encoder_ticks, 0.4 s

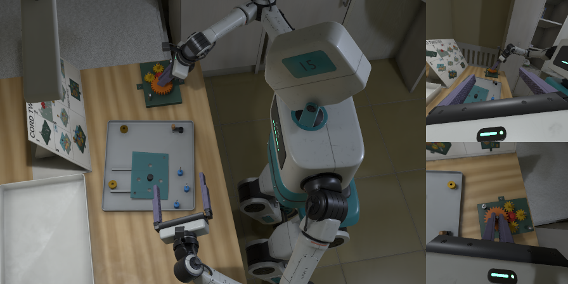R joints 28 75 -28 125 -123 81 53, 463 -386 74, 46 -10 -88, -21 -98 0, 10. L joints 30 45 -14 105 -53 72 -37, 438 108 259, 2 -99 -10, -94 -6 33, 128. Torso joints 309. Base. Camera 491 847 1814, -9 -49 -87, -99 10 5
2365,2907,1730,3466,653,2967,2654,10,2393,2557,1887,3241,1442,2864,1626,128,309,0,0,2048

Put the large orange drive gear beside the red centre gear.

2352,2904,1723,3463,639,2953,2658,0,2393,2557,1887,3241,1442,2864,1626,128,309,0,0,2048
